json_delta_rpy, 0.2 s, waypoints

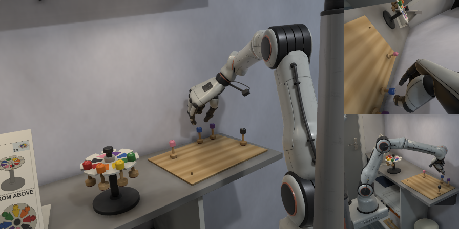R 685 -176 120, 49 -14 -86, 26 96 -1, 19, tips 21 38 177, 24 94 179, 7 61 105, -14 57 94, -30 55 85. Base. Camera -257 548 469, 82 -51 -26, -55 -83 -10

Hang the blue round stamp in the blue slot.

{"arm": {"position": {"x": 0.2, "y": 0.8, "z": 1.0}, "thumb": {"thumb_x": -0.1, "thumb_y": 0.1, "thumb_z": 0.0}, "index": {"index_x": 0.9, "index_y": 0.0, "index_z": 0.0}, "middle": {"middle_x": -1.5, "middle_y": 0.0, "middle_z": 0.0}, "ring": {"ring_x": -0.1, "ring_y": 0.0, "ring_z": 0.1}, "little": {"little_x": -0.4, "little_y": 0.9, "little_z": -0.8}}}
